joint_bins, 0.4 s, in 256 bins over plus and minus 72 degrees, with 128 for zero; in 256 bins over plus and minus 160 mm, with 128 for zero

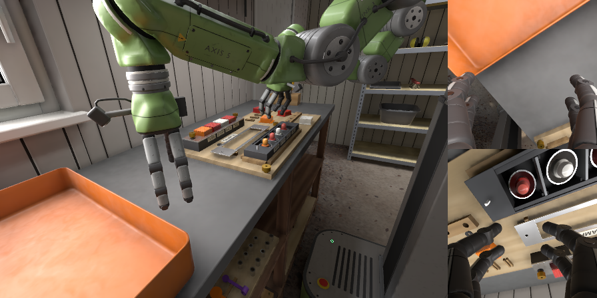R joints -42 2 17 98 112 140 94, 430 37 952, 25 -9 -96, 36 93 1, 55, tips 19 -36 146, 18 36 146, -18 35 147, -18 -35 147. L joints 50 34 1 76 124 143 -141, 413 597 967, 0 0 -100, 83 -56 0, 126, tips 18 74 147, 18 -74 147, -18 -74 147, -18 74 147. Torso joints 818. Base. Camera 144 801 1152, 52 -75 -40, -83 -55 -6

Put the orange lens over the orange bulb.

158 129 136 119 141 135 74 113 128 128 128 128 128 128 128 128 128 128 128 128 128 128 128 128 128 128 128 255 128 128 128 128 128 128 128 128 128 128 128 128 128 128 128 128
